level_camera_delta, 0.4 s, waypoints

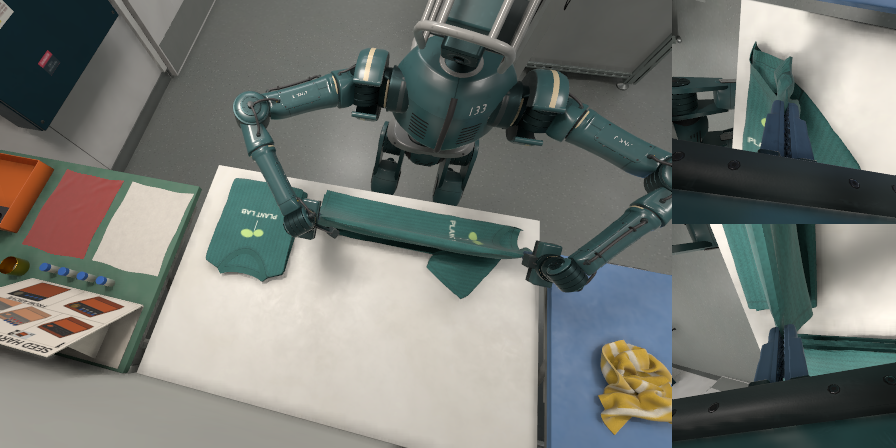R -119 944 385, 10 89 44, -21 45 -87, 4. L 499 943 245, 11 89 45, -21 46 -86, 3. Base. Camera 1886, -6 93 35, 100 6 0

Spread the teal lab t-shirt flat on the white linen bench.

R499503497499500500498 L499503497500500501498 B499500500
